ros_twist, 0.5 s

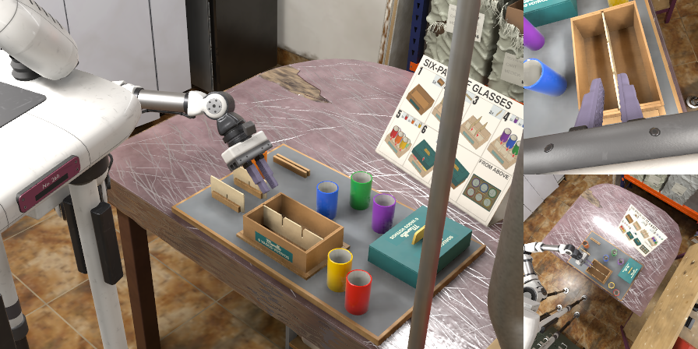R 593 -252 146, -18 -71 -68, -97 25 0, 18. Base. Camera -666 -967 1175, 71 41 -57, 50 -87 -1

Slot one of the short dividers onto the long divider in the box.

twist: {linear: {x: 0.057, y: 0.219, z: 0.004}, angular: {x: 0.02, y: 0.00, z: 0.00}}
gripper: {position: 0.018}
cmd_vel: {linear: {x: 0.000, y: 0.000}, angular: {z: 0.000}}
